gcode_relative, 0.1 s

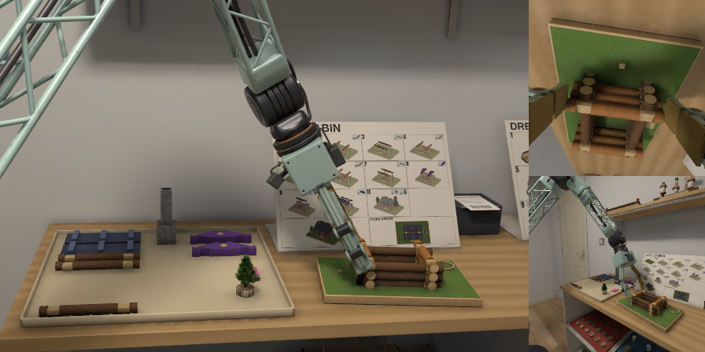R 525 -680 890, -8 -50 -87, 99 -15 0, 129. Base. Camera -664 -278 1355, 95 -17 -25, -17 -98 3

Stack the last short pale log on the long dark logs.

G91 G1 X0.0 Y0.0 Z-0.5 A0.0 B0.0 C0.0 S143.2
